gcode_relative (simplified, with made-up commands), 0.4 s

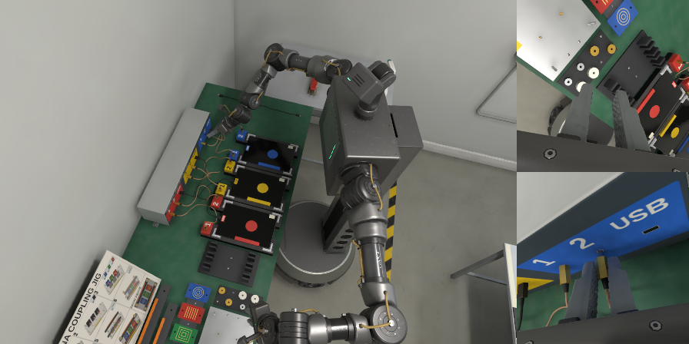R 619 -295 68, 76 11 -64, -23 -88 -42, 12. L 408 587 284, 35 -33 -88, 23 -88 42, 22. Base. Camera 440 757 1475, -4 -51 -86, -100 0 5

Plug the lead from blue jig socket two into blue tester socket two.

T1 G91 G1 X16.5 Y-4.6 Z0.3 A0.0 B0.0 C0.0 S0.2
M100 (base) -0.2 0.0 0.0
